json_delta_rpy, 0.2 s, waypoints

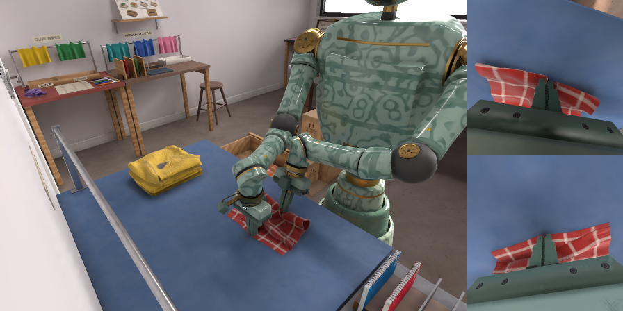R 546 -71 774, -5 0 -100, -3 -100 0, 2. L 403 -71 776, 30 -3 -95, 3 100 -2, 3. Base. Camera 971 353 1376, -57 -66 -50, -74 67 -4

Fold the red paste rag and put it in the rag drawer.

{"right": {"position": {"x": 0.0, "y": 0.0, "z": 15.0}, "rotation": {"roll": 0.1, "pitch": 0.4, "yaw": -0.3}, "grip": 0.00}, "left": {"position": {"x": -0.1, "y": 2.8, "z": 10.0}, "rotation": {"roll": -3.2, "pitch": 1.1, "yaw": 0.0}, "grip": 0.00}, "base": {"forward": -0.2, "left": 0.0, "turn_left": 0.0}}
